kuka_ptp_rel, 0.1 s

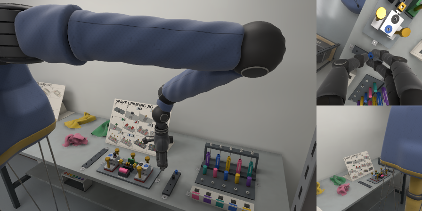R joints 84 76 -121 127 -59 -23 108, 438 -455 916, 1 0 -100, 89 46 1, 0, tips 0 -12 176, 15 16 179, -15 2 174. Torso joints 916. Base. Camera -277 -783 1543, 84 40 -38, 42 -91 -3

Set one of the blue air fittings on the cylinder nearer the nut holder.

PTP_REL {A1 0.78, A2 -2.98, A3 0.25, A4 1.72, A5 -1.73, A6 -0.09, A7 -2.66}
SET_torso({t1 -1.5})
